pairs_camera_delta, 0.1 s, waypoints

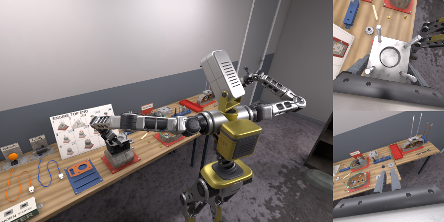R 511 -202 1364, -48 17 86, 83 -23 51, 14. L -322 194 1159, 37 61 70, 64 38 -66, 98. Base. Camera 893, 4 -88 -47

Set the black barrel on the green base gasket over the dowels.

R: position x=+2 y=+1 z=+0 rotation rx=+0.0 ry=-0.5 rz=-0.1 | L: position x=+0 y=-1 z=+1 rotation rx=+0.2 ry=-0.2 rz=+0.0 grip=+12 | base forward=+0 left=+0 turn_left=+0.0
